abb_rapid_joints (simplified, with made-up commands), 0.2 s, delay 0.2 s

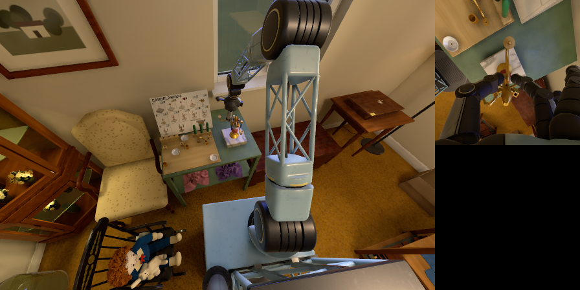R joints 6 39 9 102 -6 35 28, 757 14 1003, 9 3 -100, 92 -38 7, 12, tips 0 -19 176, 30 118 163, 0 17 178, -30 114 165. Torso joints 600. Base. Head -7 54. Camera 12 194 1741, 58 -7 -81, -13 -99 0
MoveAbsJ [6.0,38.7,8.6,101.7,-5.9,35.0,27.6], v10, fine, tool0;
g_MoveTo 12.1;
Set_thumb [0.0,-18.9,175.5];
Set_index [30.3,117.6,162.8];
Set_middle [0.0,16.6,177.5];
Set_ring [-30.3,113.9,165.3];
Set_torso [600.0];
Set_base [0.0,0.0,0.0];
Set_head [-7.3,54.5];

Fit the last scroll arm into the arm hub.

MoveAbsJ [6.2,38.1,8.8,101.6,-5.9,35.6,27.3], v30, fine, tool0;
g_MoveTo 18.6;
Set_thumb [0.0,-23.4,175.5];
Set_index [30.3,124.8,157.4];
Set_middle [0.0,21.1,177.5];
Set_ring [-30.3,124.2,157.1];
